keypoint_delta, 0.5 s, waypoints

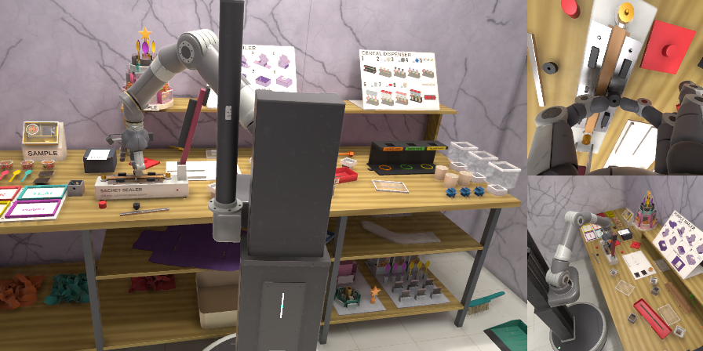R -446 646 1460, -4 100 8, -47 -9 88, 16, tips 0 -22 158, 30 110 168, 0 17 160, -30 113 166. Base. Camera 739, 3 40 92, 100 -7 0

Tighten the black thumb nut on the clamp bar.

R491500500495499514553501484t500508495i500496503m500486493r500485509 B500500500
